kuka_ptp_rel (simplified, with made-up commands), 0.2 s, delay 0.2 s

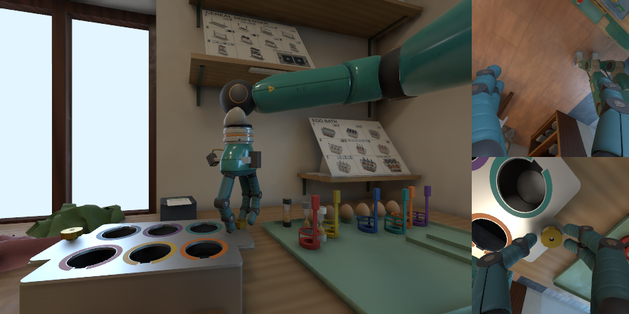R joints 88 92 -70 115 -82 82 -55, 429 -344 109, 0 0 -100, 16 -99 0, 36, tips 0 -27 145, 12 26 147, -12 26 146. L joints 124 136 -86 127 -69 105 -71, 246 470 242, 0 0 -100, 0 -100 0, 126, tips 0 75 145, 12 -74 147, -12 -74 147. Torso joints 440. Base. Head -46 0. Camera 167 -65 231, 70 -72 0, -72 -70 0

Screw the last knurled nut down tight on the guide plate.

R: PTP_REL {A1 -1.00, A2 -0.07, A3 1.09, A4 0.12, A5 -0.25, A6 0.17, A7 -23.71}
R: GRIP(36.2)
L: PTP_REL {A1 0.00, A2 -0.01, A3 -0.02, A4 0.05, A5 0.00, A6 -0.01, A7 0.05}
